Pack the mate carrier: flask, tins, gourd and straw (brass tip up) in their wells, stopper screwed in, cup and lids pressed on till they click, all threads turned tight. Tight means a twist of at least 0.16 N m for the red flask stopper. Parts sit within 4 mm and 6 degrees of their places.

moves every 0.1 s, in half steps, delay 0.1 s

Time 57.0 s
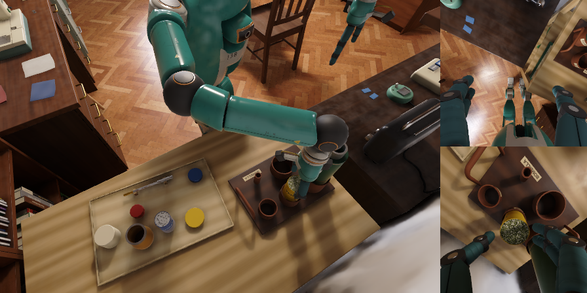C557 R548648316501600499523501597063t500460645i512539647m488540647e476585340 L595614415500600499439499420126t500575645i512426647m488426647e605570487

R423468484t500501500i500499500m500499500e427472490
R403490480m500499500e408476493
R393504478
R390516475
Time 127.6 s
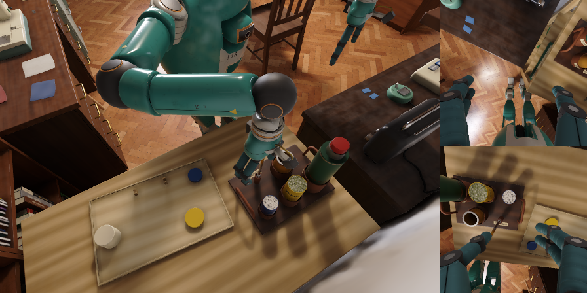C557 R515627315500600498424499435073t500454645i512544647m488544646e448578339 L595614415500600499439499420126t500575645i512426647m488426647e605570488

R386540469500482500500
R386540467500482500500
R386540467500482500500
R386540469500482500500
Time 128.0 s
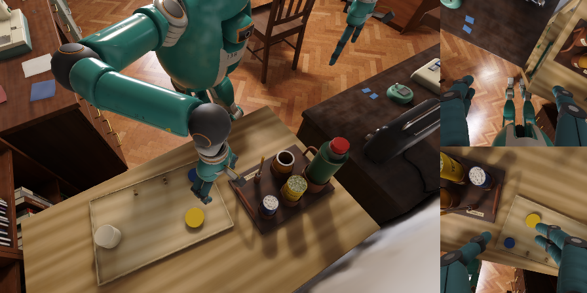C557 R487637307501600498435499424073t500454645i512544647m488544646e423572348 L595615415500600499439499420126t500575645i512426647m488426647e605570488

R386540469500482502500
R386540467500484502500
R386540467500484500500
R386540467500482500500
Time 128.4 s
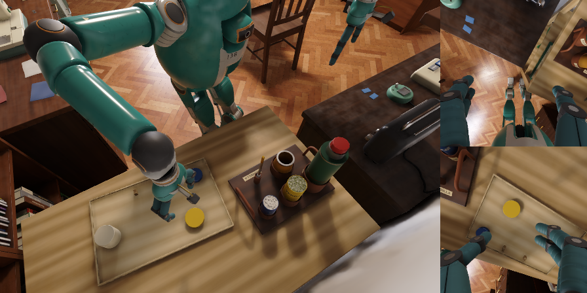C557 R464645302500600499444499417073t500454645i512544647m488544646e416566354 L595615415500600499439499420126t500575645i512426647m488426647e605570488

R386540467500482500500
R386542467500482500500
R386542467500482500500
R386540469500482500500
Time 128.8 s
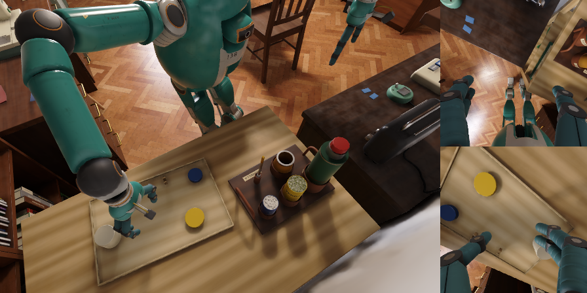C557 R435655294501600499457500410073t500454645i512544647m488544646e413563357 L595615415500600499439499420126t500575645i512426647m488426647e605570488

R388540469498482500500
R398536472498484500500
R414532475498486502500
R439522481500490502500
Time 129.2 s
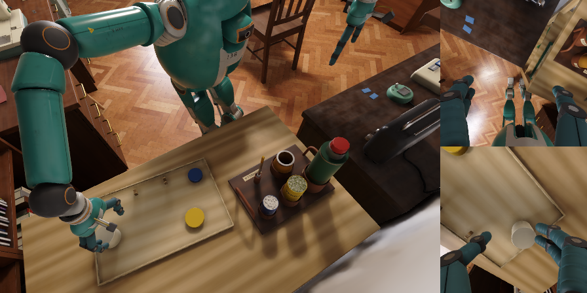C557 R415662288501600499467499406073t500454645i512544647m488544646e413567355 L595615415500600499439499420126t500575645i512426647m488426647e605570488

R463514489500492500500
R482506497
hold
hold
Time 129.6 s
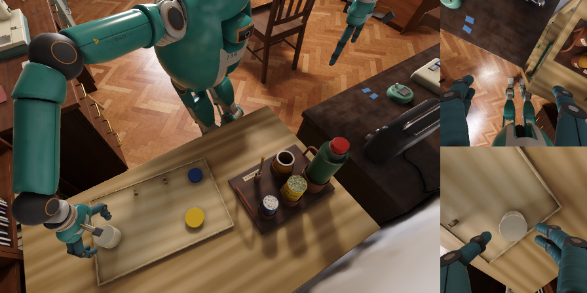C557 R408664286501600499472499404073t500454645i512544647m488544646e414572353 L595615415500600499439499420126t500575645i512426647m488426647e605570487

hold
hold
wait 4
R500506500t500504500i500498500m500497500
R500514500t500511500i500492500m500492500
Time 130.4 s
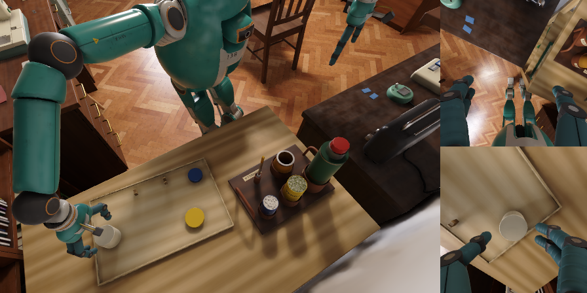C557 R408664286501600499472499404073t500454645i512544647m488544646e414572353 L595615415500600499439499420126t500575645i512426647m488426647e605570487

R500528500t500505500i500496500m500496500
R500540500t500498500i500501500m500502500
R500544502i500503500
R500540502t500499500i500499500m500500501
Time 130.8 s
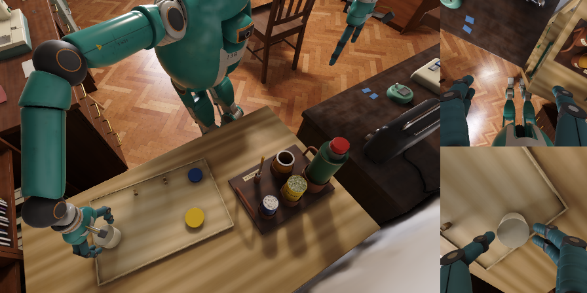C557 R408672287501600499472499404067t500458645i512542647m488541646e415576351 L595615415500600499439499420126t500575645i512426647m488426647e605570487

R500526500i500498500m500498500
R500514500
R500506500m500499500
hold
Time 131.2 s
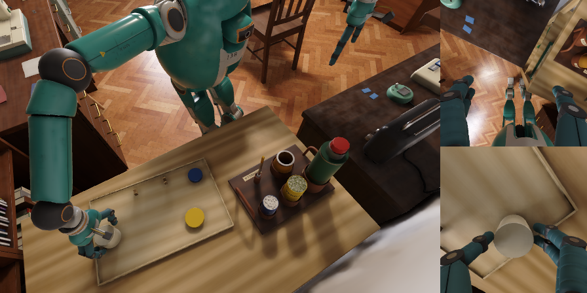C557 R408676287501600499472499404064t500459645i512540647m488540646e416579351 L595615415500600499439499420126t500575645i512426647m488426647e605570487

hold
Rt500504501i500496500m500496500
Rt500505501i500495500m500495500
Rt500505500i500495500m500495500
Rt500505500i500495500m500495500
Rt500505500i500495500m500495500
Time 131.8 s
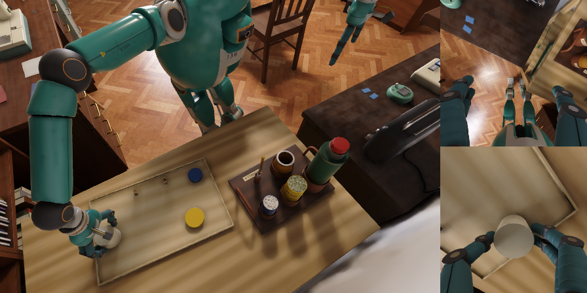C557 R408676286501600499472499404053t500464646i512534647m488535647e416579351 L595615415500600499439499420126t500575645i512426647m488426647e605570487

Rt500499500i500495500m500500499
Rt500506499i500496499m500496499
Rt500517496i500489498m500488498
Rt500528492i500482496m500481496
Rt500528491i500479495m500479495
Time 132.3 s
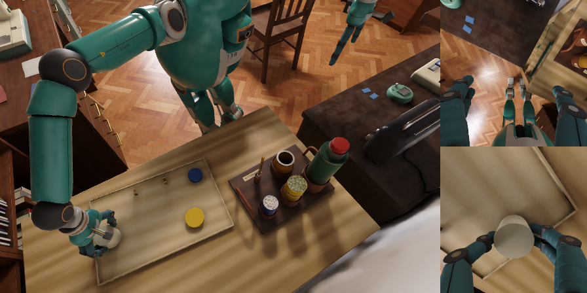C557 R408676286501600499472499404051t500465645i512533647m488534646e416579351 L595615415500600499439499420126t500575645i512426647m488426647e605570487

Rt500528491i500478494m500477495
R500488500
R500476500
R500468500
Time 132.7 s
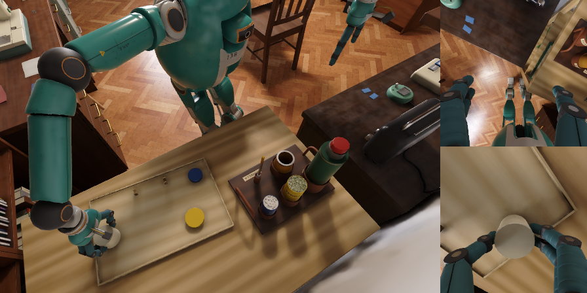C557 R408674286501600499472499404050t500466645i512533646m488534646e415577351 L595615415500600499439499420126t500575645i512426647m488426647e605570487

R500468500
R500478500
hold
hold
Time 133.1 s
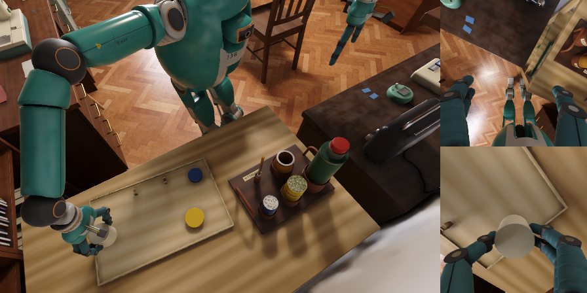C557 R408669287501600499472499404050t500466645i512533646m488534646e415574352 L595615415500600499439499420126t500575645i512426647m488426647e605570487

hold
R512494503
R529488508
R553478514
R577470522
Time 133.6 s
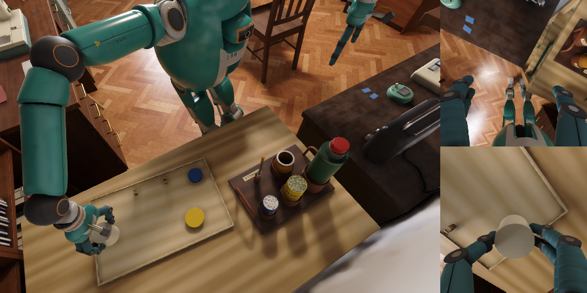C557 R412667288501600499472499404050t500466645i512533646m488534646e414571354 L595615415500600499439499420126t500575645i512426647m488426647e605570487

R596460526
R608456529
R612454531
R612456531502500500500
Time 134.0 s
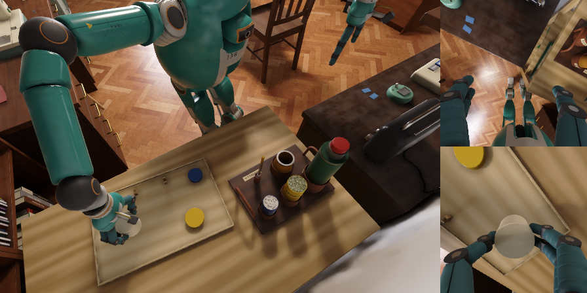C557 R431660293501600498472499404050t500466645i512533646m488534646e413565356 L595615415500600499439499420126t500575645i512426647m488426647e605570487

R612456533
R614456531
R612454531
R614456531
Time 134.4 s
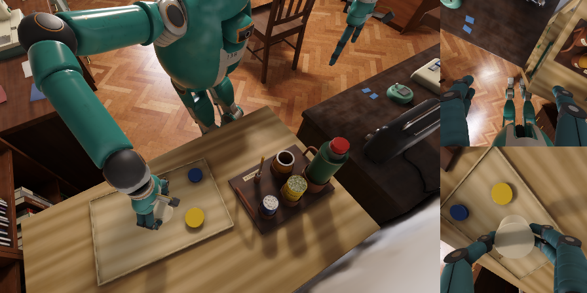C557 R456650299501600499472499404050t500466645i512533646m488534646e414564356 L595615415500600499439499420126t500575645i512426647m488426647e605570487

R612456531500500500500
R612456531
R612456531e553530464
R612456531
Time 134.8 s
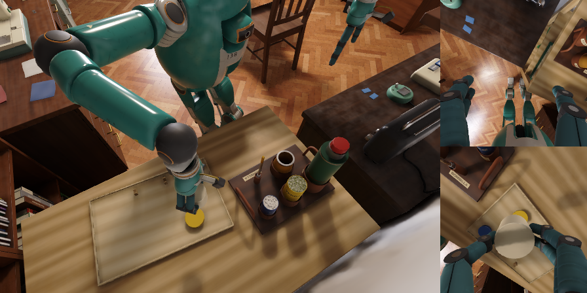C557 R485639307501600499471499404050t500466645i512533646m488534646e424572348 L595615415500600499439499420126t500575645i512426647m488426647e605570487

R614454531
R612458531
R614454531
R614456531
